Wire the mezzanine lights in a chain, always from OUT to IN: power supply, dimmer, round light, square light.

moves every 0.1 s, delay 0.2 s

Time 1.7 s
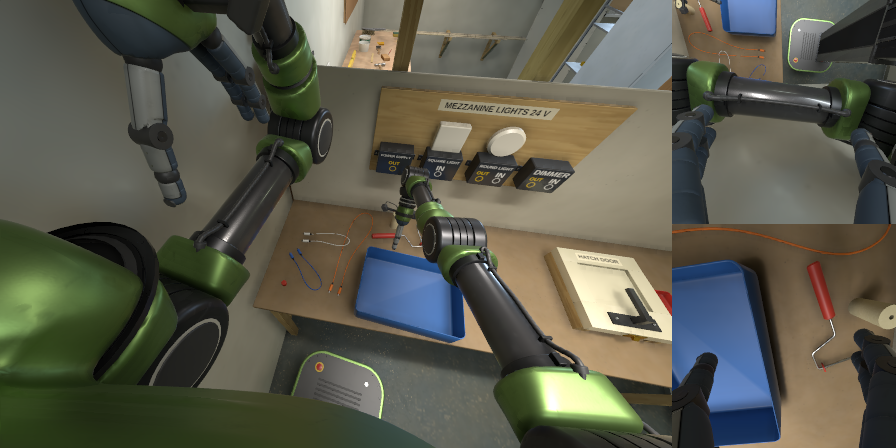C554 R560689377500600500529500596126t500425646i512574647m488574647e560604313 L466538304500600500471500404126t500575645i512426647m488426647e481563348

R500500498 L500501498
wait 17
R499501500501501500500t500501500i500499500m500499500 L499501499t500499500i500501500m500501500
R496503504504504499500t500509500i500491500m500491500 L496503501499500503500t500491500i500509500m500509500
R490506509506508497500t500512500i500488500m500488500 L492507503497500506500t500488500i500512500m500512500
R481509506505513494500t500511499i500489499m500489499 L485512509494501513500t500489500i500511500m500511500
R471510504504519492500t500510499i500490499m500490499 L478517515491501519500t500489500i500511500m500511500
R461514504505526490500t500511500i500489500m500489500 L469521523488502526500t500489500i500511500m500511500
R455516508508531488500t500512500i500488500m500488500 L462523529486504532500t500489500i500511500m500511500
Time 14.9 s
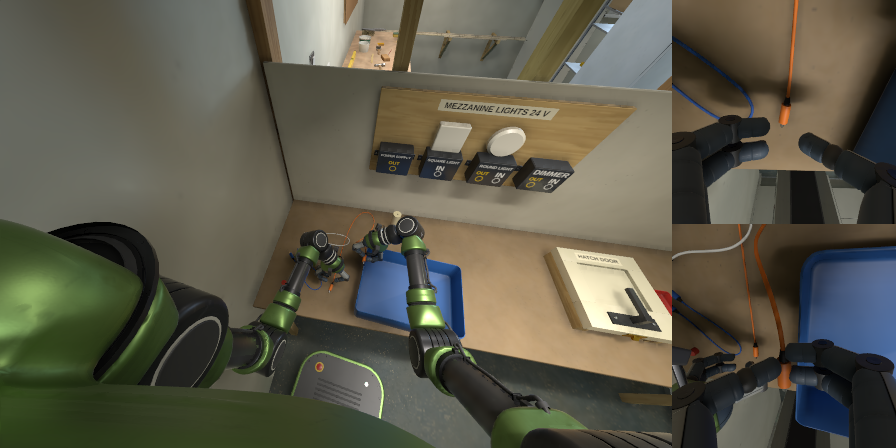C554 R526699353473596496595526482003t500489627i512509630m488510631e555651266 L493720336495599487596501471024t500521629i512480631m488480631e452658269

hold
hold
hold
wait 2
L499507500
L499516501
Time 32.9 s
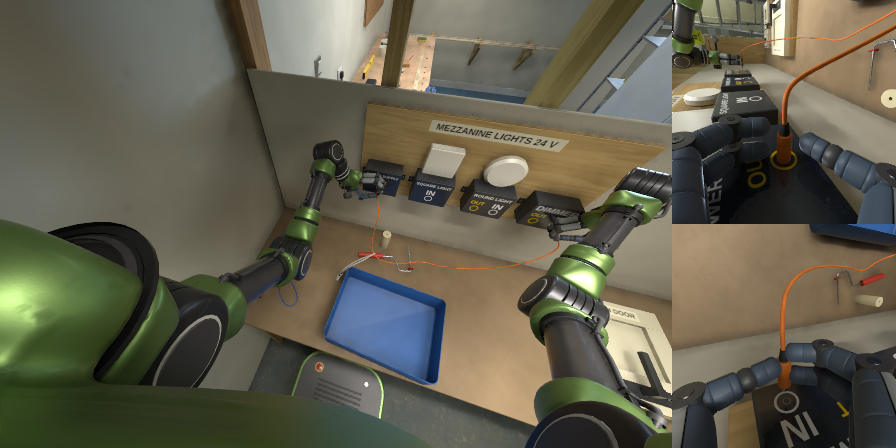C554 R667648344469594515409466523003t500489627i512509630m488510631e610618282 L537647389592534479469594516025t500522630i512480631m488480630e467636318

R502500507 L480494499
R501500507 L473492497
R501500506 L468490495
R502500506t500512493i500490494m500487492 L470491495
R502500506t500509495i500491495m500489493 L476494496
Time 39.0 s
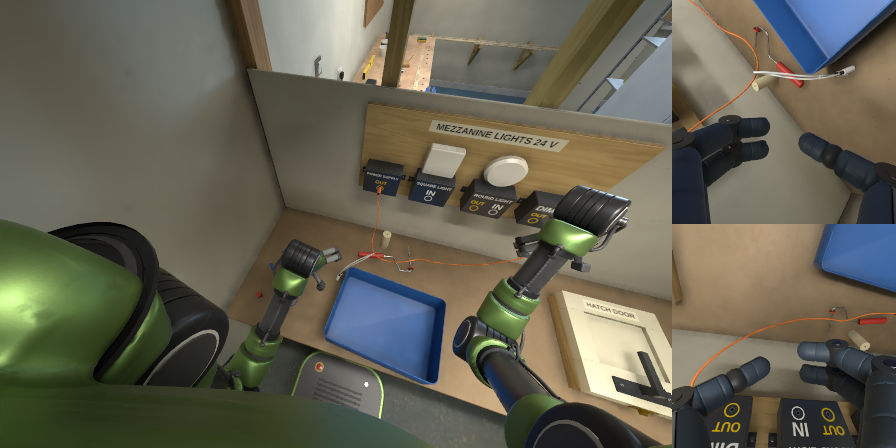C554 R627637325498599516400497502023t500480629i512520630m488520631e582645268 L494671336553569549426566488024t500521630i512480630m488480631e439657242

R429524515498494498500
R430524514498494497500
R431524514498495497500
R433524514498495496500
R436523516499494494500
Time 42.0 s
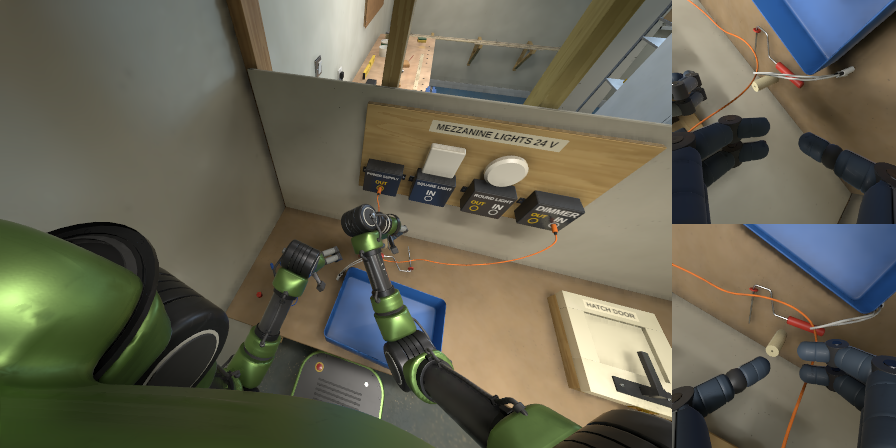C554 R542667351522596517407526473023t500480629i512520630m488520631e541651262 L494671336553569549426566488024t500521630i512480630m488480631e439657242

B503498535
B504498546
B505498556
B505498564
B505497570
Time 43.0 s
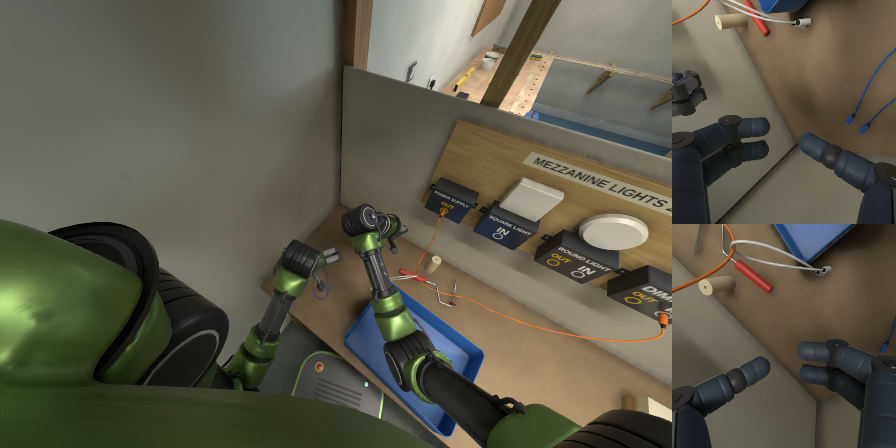C554 R542667351522596517407526473023t500480629i512520630m488520631e541651262 L494671336553569549426566488024t500521630i512480630m488480631e439657242

B505497567
B505498559
B504498550
B503498540
B503499529
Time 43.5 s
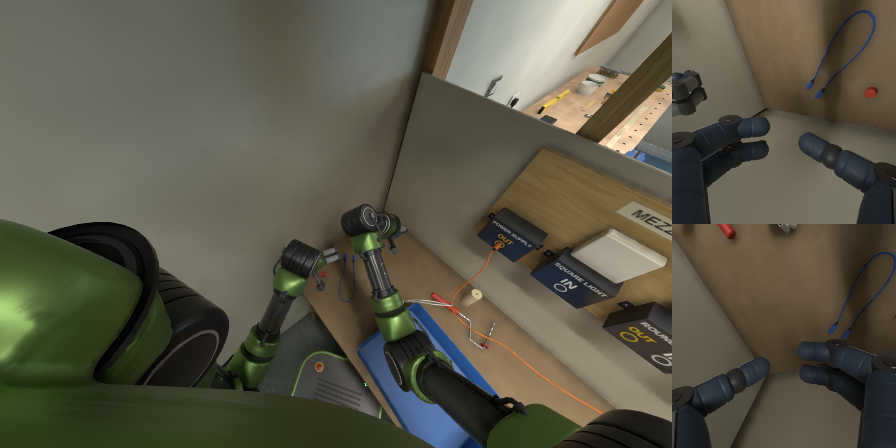C554 R542667351522596517407526473023t500480629i512520630m488520631e541651263 L494671336553569549426566488024t500521630i512480630m488480631e439657243

B502500516
hold
hold
hold
hold
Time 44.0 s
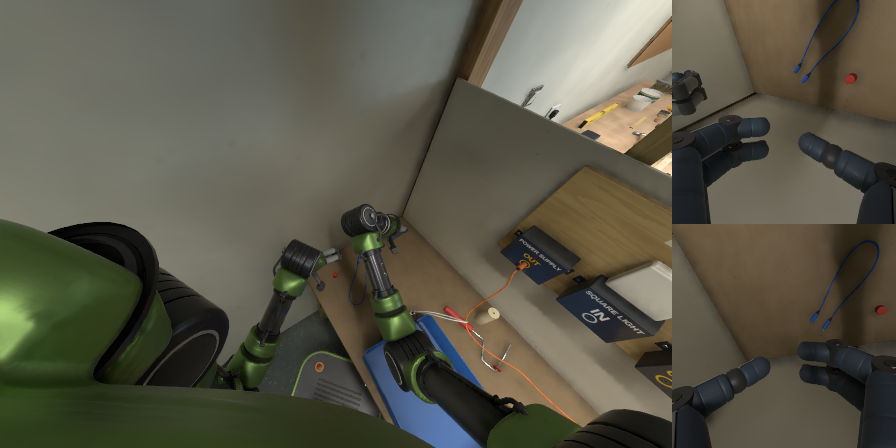C554 R542667351522596517407526473023t500480629i512520630m488520631e541651262 L494671336553569549426566488024t500521630i512480630m488480631e439657242

hold
hold
R500504499e500504500 L500504499e500504500
R500512499e500511500 L500512499e500511500
R500521499e500519500 L500522499e500519500
R500528499e500525499 L500528499e499524499
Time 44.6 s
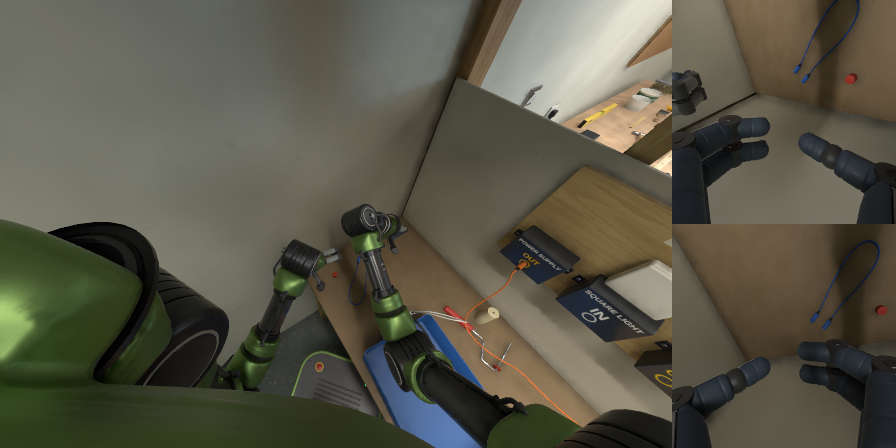C554 R542667351522596517407526473023t500480629i512520630m488520631e541651262 L494671336553569549426566488024t500521630i512480630m488480631e439657242

R500531500e500527499 L500531499e499526498
R500530499e500527499 L500529499e500526499
R500524499e500525501 L500524499e501526502
R500514499e499519502 L500514500e502520503
L500506500
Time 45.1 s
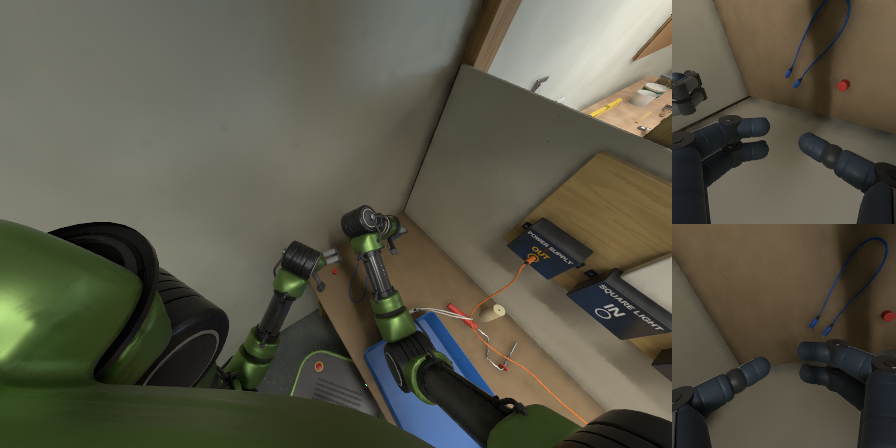C554 R542668351522596517407526473023t500480629i512520630m488520631e542653262 L494672336553569549426566488024t500521630i512480630m488480631e439658241

hold
hold
R499506501500502501500 L500504499500502502500
R498511503500505503500 L500508500499505504500
R496520507500509507500 L500513502498510508500
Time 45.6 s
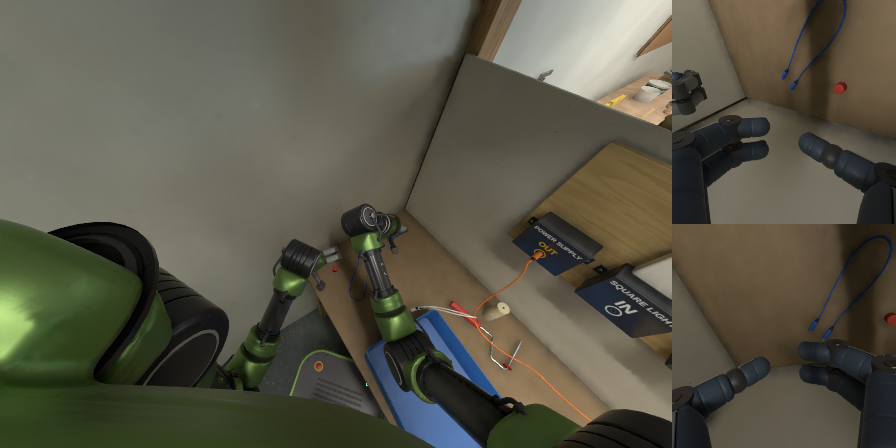C554 R542666351522596518407526473023t500480629i512520630m488520631e541651262 L494671336553569549426566488024t500521630i512480630m488480631e439657242

R494529510500513510500 L499519504497515512500
R492540514499517514500 L499524505497520516500
R491547517499521516500 L499529505496524519500
R490551518499523518500 L500532506496526520500
R489551518500524518500 L500532506495526521500
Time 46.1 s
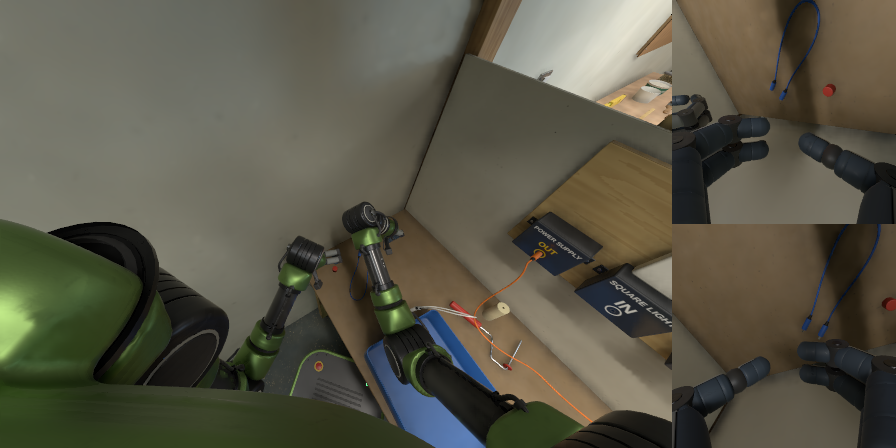C554 R539676355514598514402516487023t500480629i512520630m488520631e541650266 L493677337551577538417555500024t500521630i512480630m488480631e442658246

R490547515500522517500 L500529505496524519500
R492540513500519514500 L500525504497520516500
R494529509500513511500 L500519502498515512500
R496519506500509507500 L500513501499510508500
R498510503500505504500 L500507500499506505500
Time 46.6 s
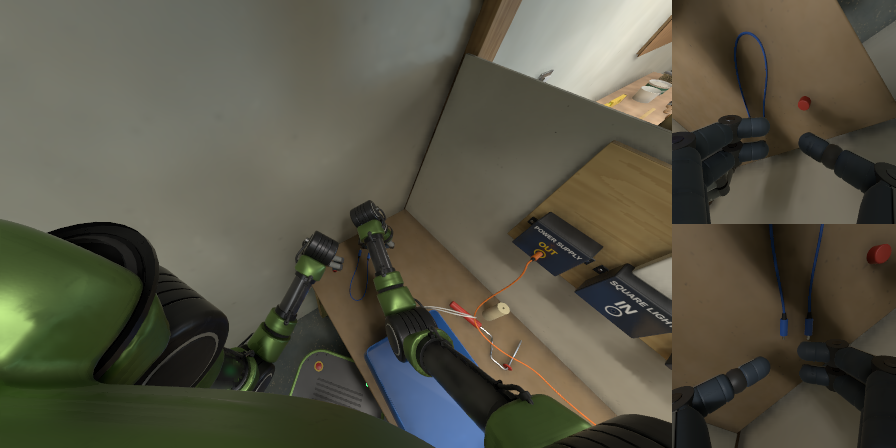C554 R534697362493599512402491520023t500480629i512520630m488520631e542645275 L493690339536592516410531530024t500521630i512480630m488480631e446659254

R499505501
hold
hold
hold
R501516498499500495500
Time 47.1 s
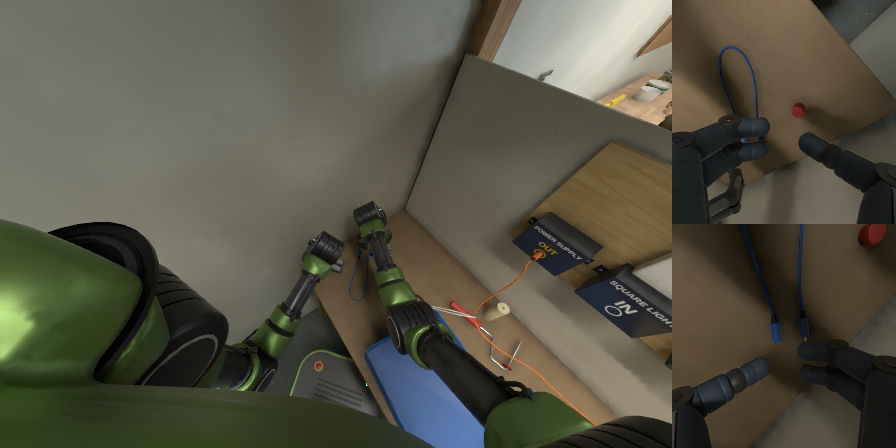C554 R533702364488598513405485528023t500480629i512520630m488520631e543643278 L493693340530595511411524538024t500521630i512480630m488480631e447659257

R502531497497500490500
R502540496496500488500
R501539497497500489500
R501531497
R500522498
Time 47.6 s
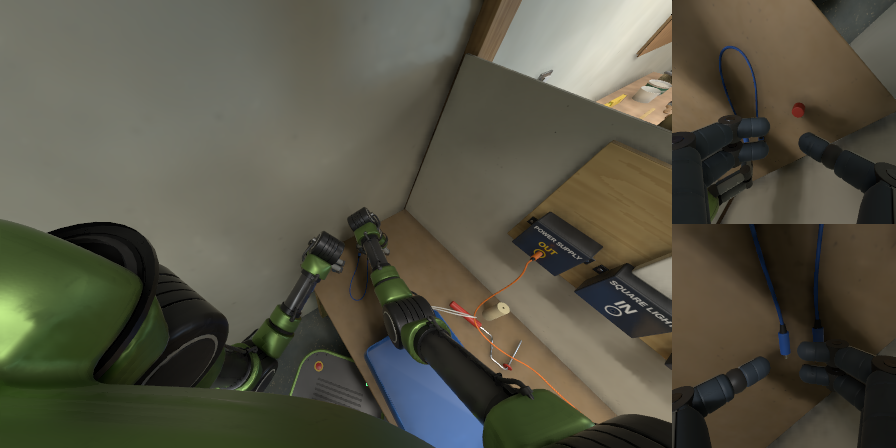C554 R534712363498600509404496528023t500480629i512520630m488520631e541641280 L493693340530595511411524538024t500521630i512480630m488480631e447659257

R501514499500500499500
R500510499
R500508499
R499507500
R499507500
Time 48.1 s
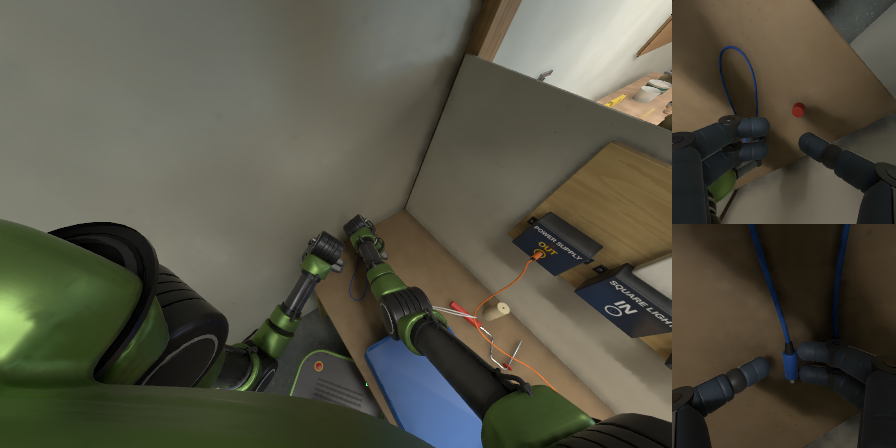C554 R534720363502600508404500528023t500480629i512520630m488520631e538638284 L493693340530595511411524538024t500521630i512480630m488480631e447659257

R498507499
hold
Ri500501501
Ri500502501
Rm500502502
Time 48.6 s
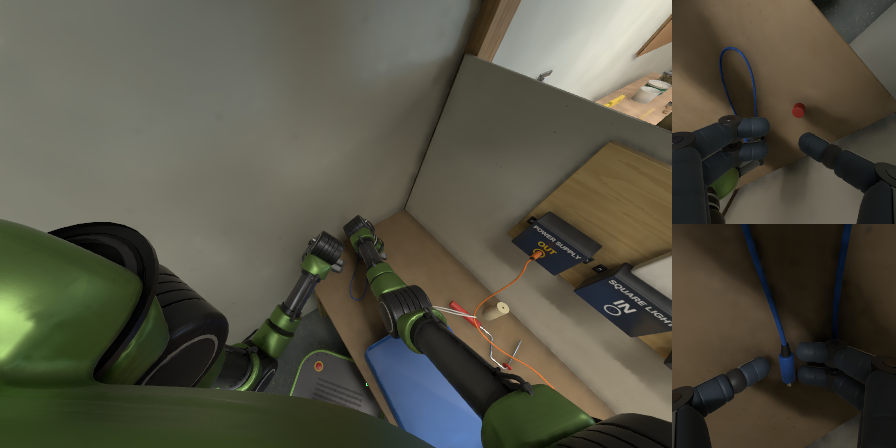C554 R534721364501600509404499528022t500480629i512519630m488519629e538637286 L493693340530595511411524538024t500521630i512480630m488480631e447659257

hold
Rt500504501i500498502m500498502 L500501500500499499500
Ri500497501m500497501 L498501500500498498500
Rt500505500i500496501m500497501 L496500498500496496500
R501504498t500506500i500496500m500496501 L494499497499492494500
R501501498t500505500i500496501m500497501 L492499495499488492500
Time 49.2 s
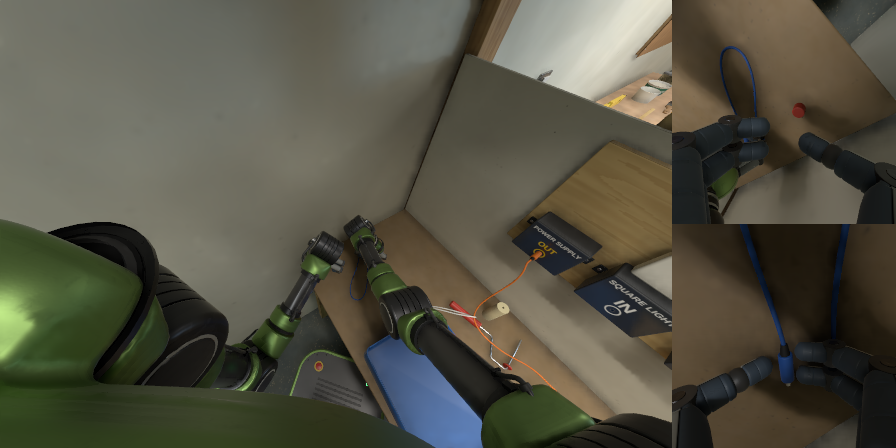C554 R534721364501600509404498528017t500482630i512517630m488517630e538638285 L493693340531594511411525537024t500521630i512480630m488480631e447659257

R501493498500501499500t500505500i500496501m500497501 L490499494498486490500
R500483499501500501500i500495501m500501501 L490499494499486489500
R499469500503500504500t500500499i500497499 L491499494499489491500
R500459499505500508500t500507496i500495497m500494498 L494499495499492494500
R500449500507500513500t500513491i500491494m500488494 L497500497499495497500
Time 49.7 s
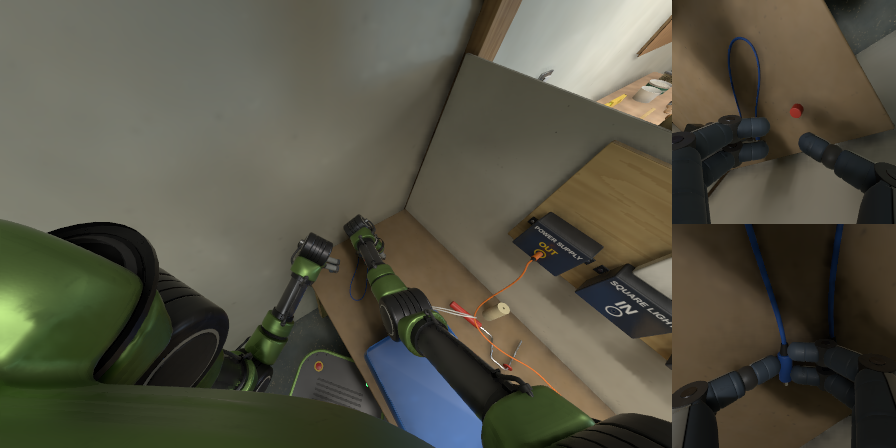C554 R534719363501600509404498529005t500489630i512511631m488512631e539639283 L490692338540590516410537522024t500521630i512480630m488480631e445658251

R500443500509500517500t500504501i500496501m500495500
R500438501511500520500i500498502m500497502
R499435500513500522500t500498502i500500501m500501501
R499434500513500522500t500508495i500494496m500493497 L500500499
R499434500514500522500t500514489i500488492m500489493
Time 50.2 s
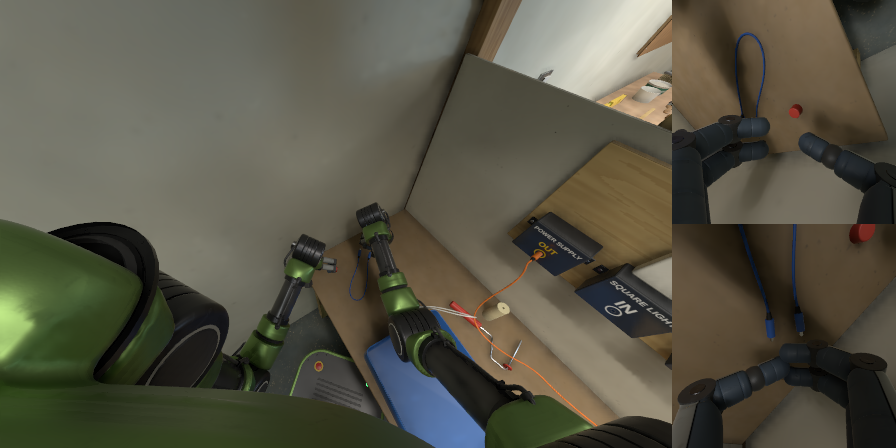C554 R533697364482596520407476527000t500495628i512505630m488506630e545646273 L488692337544588518410542514024t500521630i512480630m488480631e444658249

R499434501514498522500t500514490m500489493
R499434501515496521500t500507495i500493496m500493496
R499434501517494519500t500501500i500498500m500498500
R499435501519493517500t500498502i500500501m500501501
R499435501520491515500t500496502i500502501m500502501
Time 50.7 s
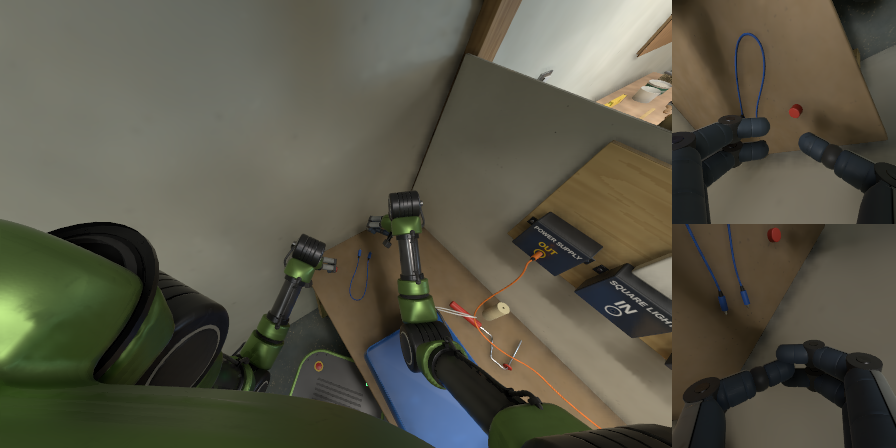C554 R532670365455581537418446519000t500500625i512502629m488503628e551649269 L488692337544588518410542515024t500521630i512480630m488480631e444658249

R498435501521489514500
R498435501522489513500
R498435501523489513500t500500501
R499436500523489513500
R498438499522488513500i500499500
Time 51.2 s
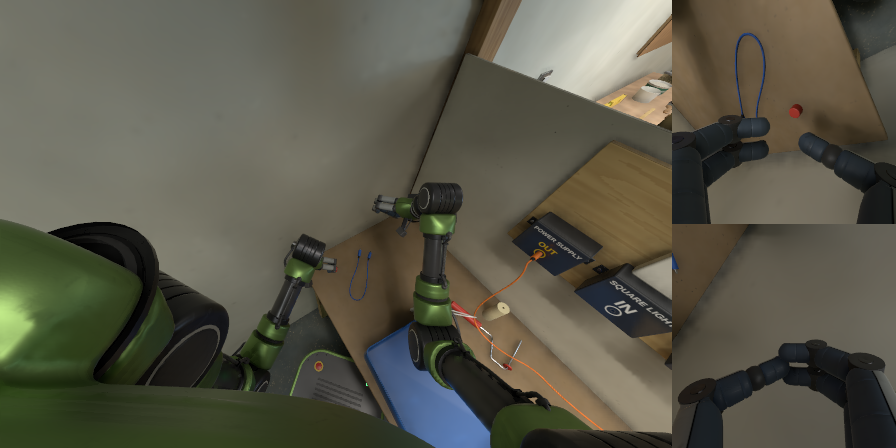C554 R531637366430552550435425487000t500496628i512504630m488505630e556649269 L488692337544588518410542515024t500521630i512480630m488480631e444658249

R498445493519488513500m500499500
R497454486516487512500
R496467477511486512500
R496478468508486511500
R495489459504485511500
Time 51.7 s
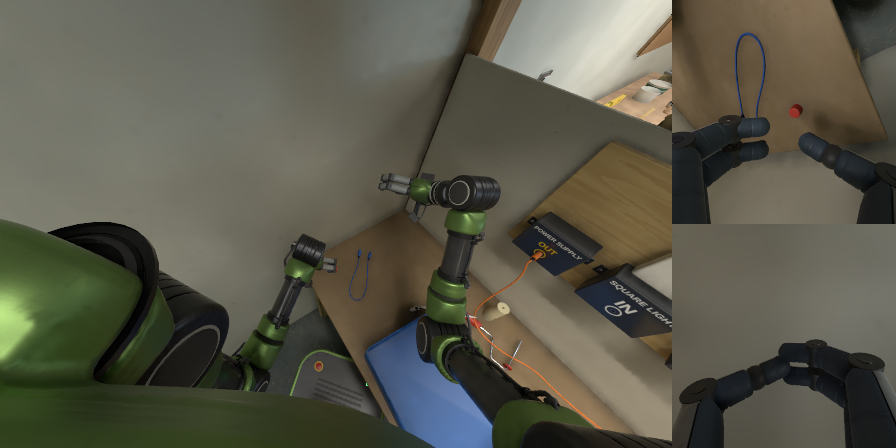C554 R529611365415522547455423454000t500496628i512504631m488505630e561648271 L488692337544588518410542515024t500521630i512480630m488480631e444658249

R494497453502484510500
R494502451500483510500
R494503453499484509500
R494503458499486508500
R495503465499488506500
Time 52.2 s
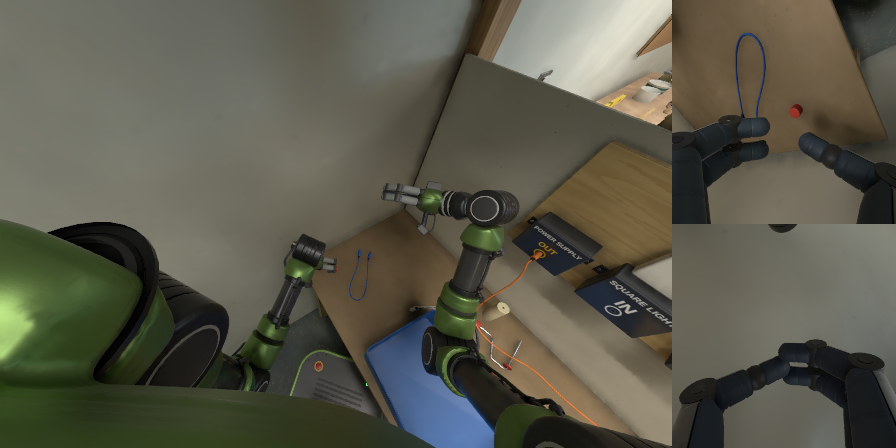C554 R527605348404504528479422441000t500496628i512504631m488505630e563651264 L488692337544588518410542515024t500521630i512480630m488480631e444658249

R497502474500491504500
R498502482500494503500
Ri500499499
R499501496500498501500
hold
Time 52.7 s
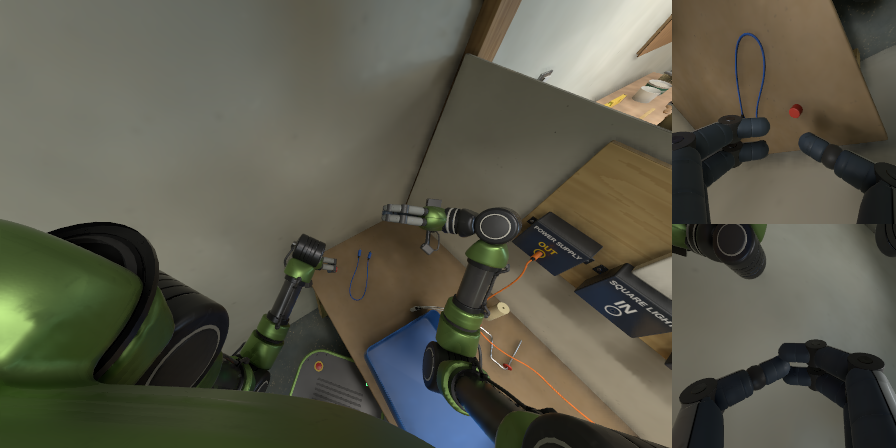C554 R525605333401496512496420440000t500496628i512504631m488505630e563654257 L488692337544588518410542515024t500521630i512480630m488480631e444658249

hold
hold
hold
hold
R499501499
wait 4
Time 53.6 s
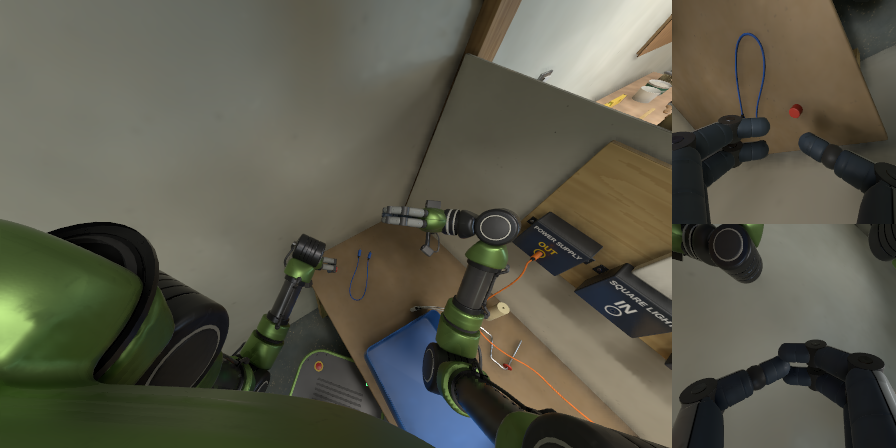C554 R525606332401495510498420440000t500496628i512504631m488505630e563654256 L488692337544588518410542515024t500521630i512480630m488480631e444658249

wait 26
R500506500499501498500
R501513502497503496500t500498501i500502500m500502500
R502525505494505492500t500491501i500508500m500508500
R503536509491507488500t500485501i500514500m500513500
R504547512487510484500t500486501i500513500m500513500
R504555514485511481500t500491500i500509500
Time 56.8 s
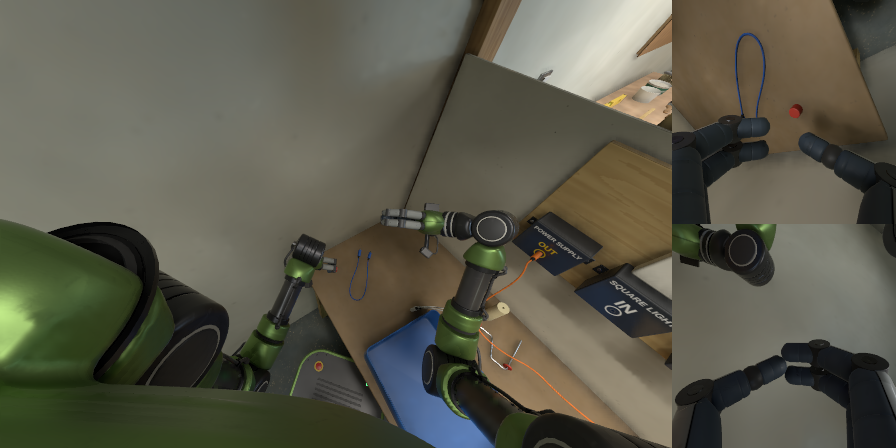C554 R525611334401502514491418444001t500491629i512509630m488509630e562654255 L488692337544588518410542515024t500521630i512480630m488480631e444658249

R505560515484512479500m500504500
R505561516484513478500
R505562516484513478500
R504562517484513478500
R504562517483513478500
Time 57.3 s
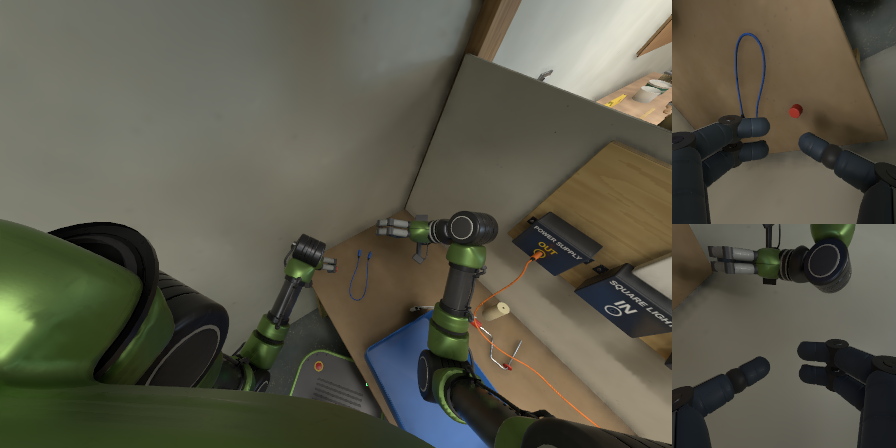C554 R528636341410534526459415468023t500479629i512520631m488520631e559655253 L488692337544588518410542515024t500521630i512480630m488480631e444658249

R504562517483513478500
R505562517483513478500
R504562517484513478500
R504562517484513477500
R504562518484512477500
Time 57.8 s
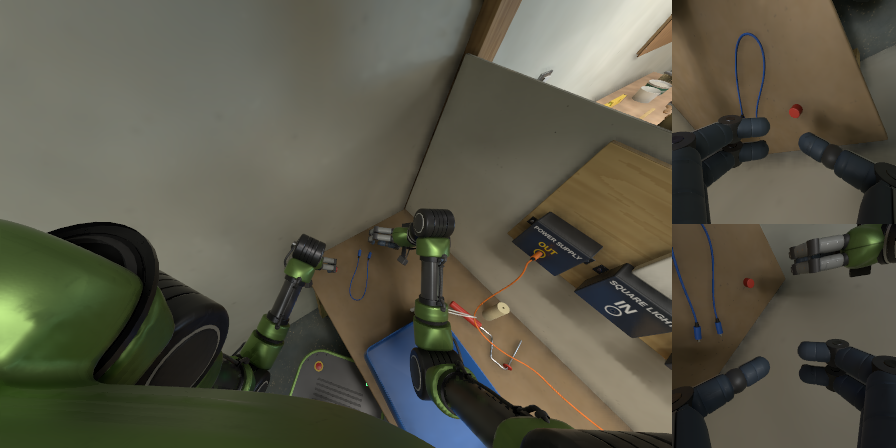C554 R530664349432567528430429499023t500479629i512520631m488520631e555655256 L488692337544588518410542515024t500521630i512480630m488480631e444658249

R504560519485511476500
R505557521487510475500
R505550520489508474500
R504542519491506476500
R503531515494503481500
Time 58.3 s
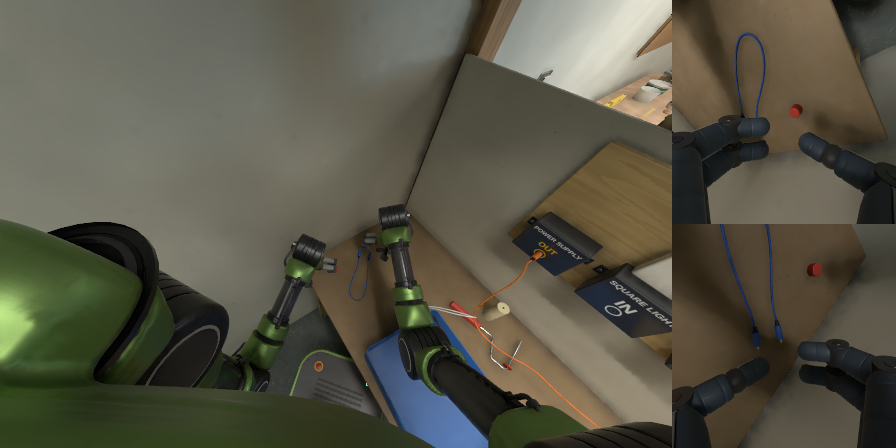C554 R533691357464591519412460525023t500479629i512520631m488520631e550651266 L488692337544588518410542515024t500521630i512480630m488480631e444658249

R502521510497502486500
R502511505499501492500
hold
hold
hold
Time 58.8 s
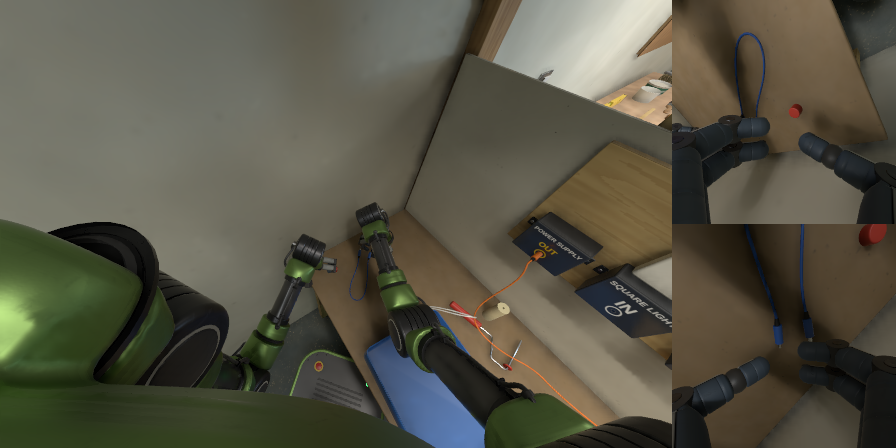C554 R535702363488598513406484531023t500479629i512520631m488520631e544644276 L488692337544588518410542515024t500521630i512480630m488480631e444658249

R500511499499500497500
R499522500497500493500
R499536501496500489500
R499542501496500488500
R499537500497500491500
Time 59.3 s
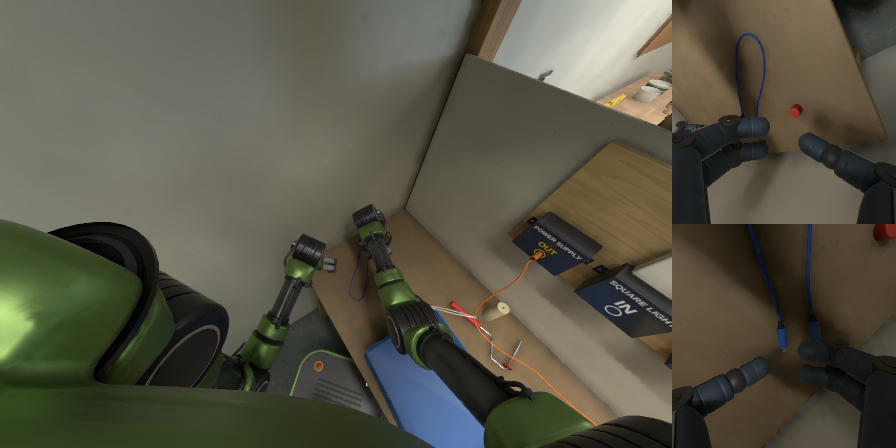C554 R535707363493599511406490532023t500479629i512520631m488520631e543643278 L488692337544588518410542515024t500521630i512480630m488480631e444658249

R500525499
R500516499
R501512498
R503509498
R505507497
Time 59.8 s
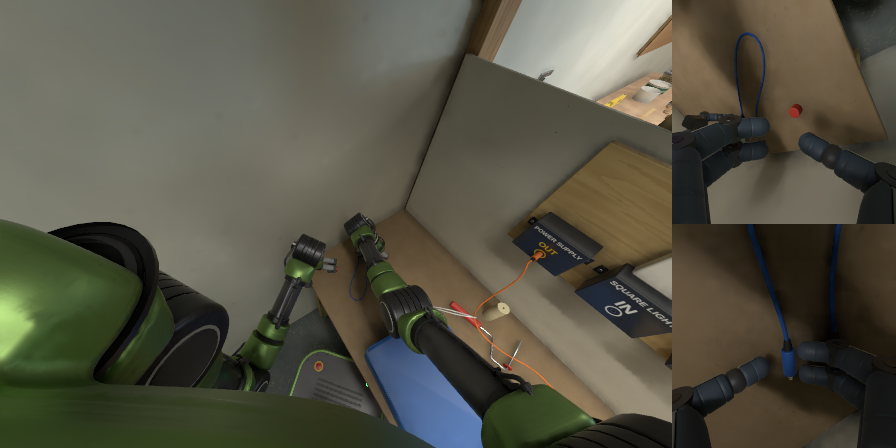C554 R535719363503600508405500532023t500479629i512520631m488520631e539637285 L488692337544588518410542515024t500521630i512480630m488480631e444658249

R507504497
R508503497
R508501497
R508501497
hold
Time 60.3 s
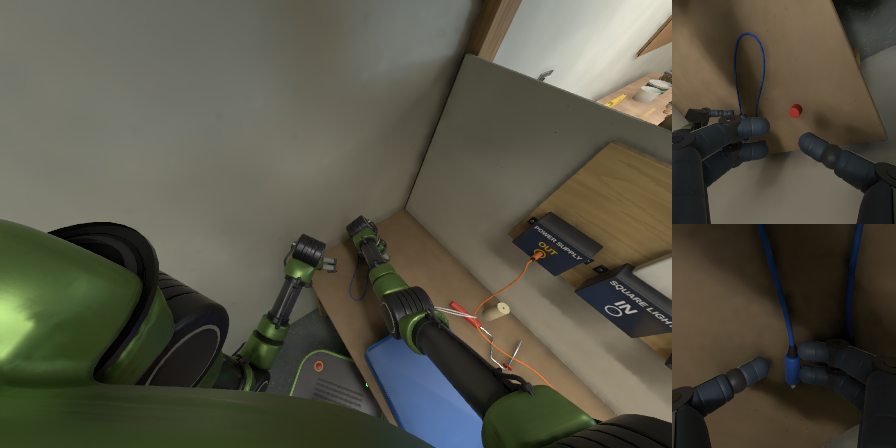C554 R537721362503600508405500532023t500479629i512520631m488520630e540638285 L488692337544588518410542515024t500521630i512480630m488480631e444658249

hold
R498501500
R495501501
R494503501
R497504500
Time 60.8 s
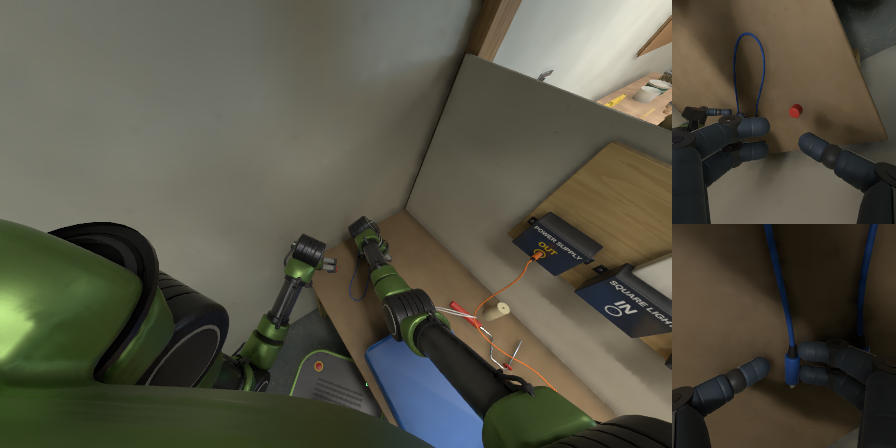C554 R539722362503600508405500532023t500479629i512520631m488520630e540639284 L488692337544588518410542515024t500521630i512480630m488480631e444658249

Rt500499501
L500501499
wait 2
Rt500504501i500495500m500495500
hold
Rt500504501m500495500
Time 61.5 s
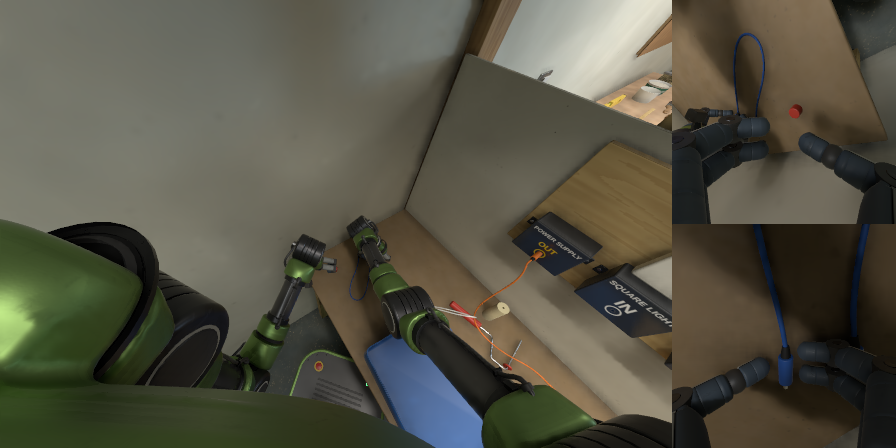C554 R538722362503600508405500532023t500479629i512520630m488520630e540638285 L488692337544588518410542515024t500521630i512480630m488480631e444658249

Rt500504501i500495500m500495500
Rt500504501i500495500m500495500
Rt500504501i500495500m500495500
Rt500504501i500495500m500495500
Rt500500501i500499500m500499500
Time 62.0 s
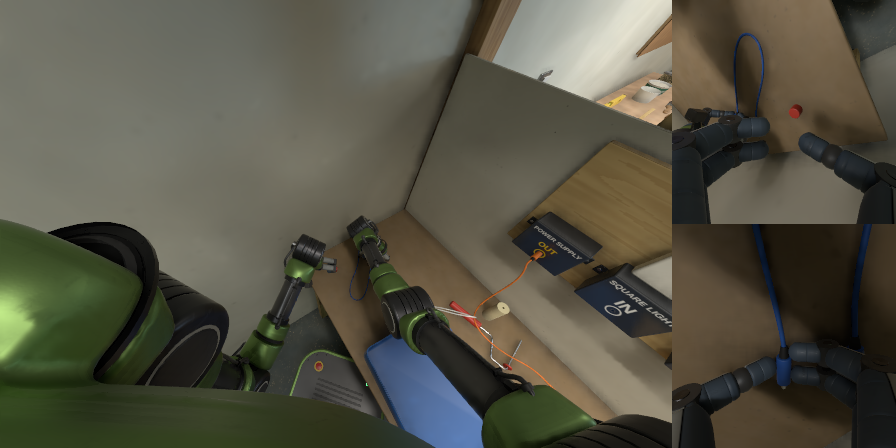C554 R538722362503600508405500532009t500486629i512512630m488512631e540638285 L488692337544588518410542515024t500521630i512480630m488480631e444658249

R499504499t500506496i500496497m500495497
Rt500513491i500491494m500490493
Rt500516488i500487492m500487491
Rt500516489m500487492
R500500499
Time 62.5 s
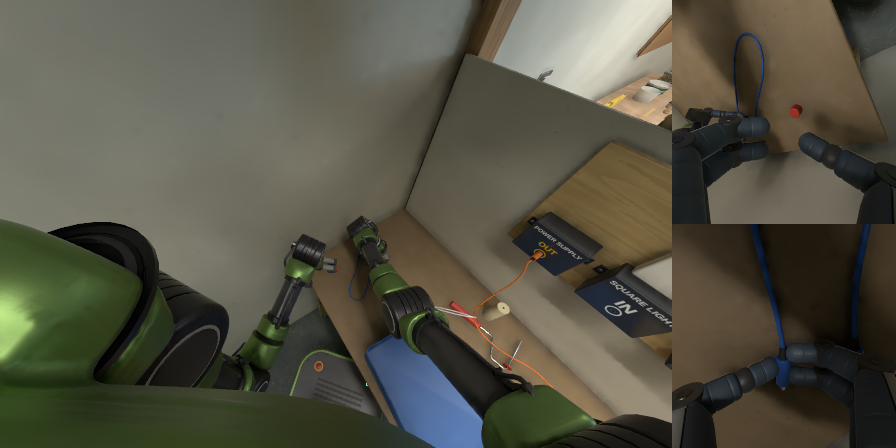C554 R537722362503600508405500532004t500488627i512510629m488510630e540638285 L488692337544588518410542515024t500521630i512480630m488480631e444658249

R500498499t500514491
R500492498501501500500
R501485496502501500500
R503477489505501501500 L502501501
R506471480509501502500 L507502505500501501500
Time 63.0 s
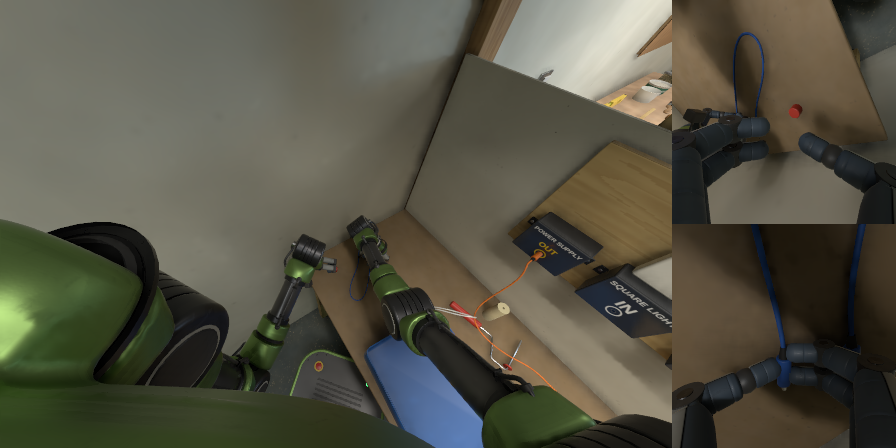C554 R537720362502600508405500533004t500489626i512510629m488510630e540638284 L488692337544588518410542515024t500521630i512480630m488480631e444658249

R508469471515502503500 L515505512499501503500
R510470464521503505500 L525508521498502506500
R511474461526504507500 L535510530497503509500
R511479463530505509500 L543512537497504511500
R510483467532505510500 L548513542496504512500
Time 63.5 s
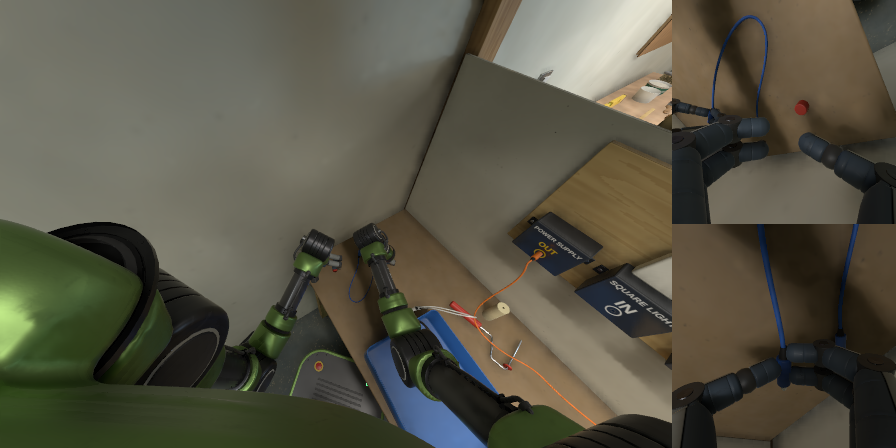C554 R540708353499596528407489534004t500489626i512510629m488510630e545651263 L494694342540590516409538515024t500521630i512480630m488480631e447659255

R509487472534506511500 L550514544496504512500
R507490475532505512500 L547513542496504512500
R505492479529505511500 L543512538497503511500
R504493483524504509500 L534510530497503509500
R502496488518503506500 L525508521498502506500
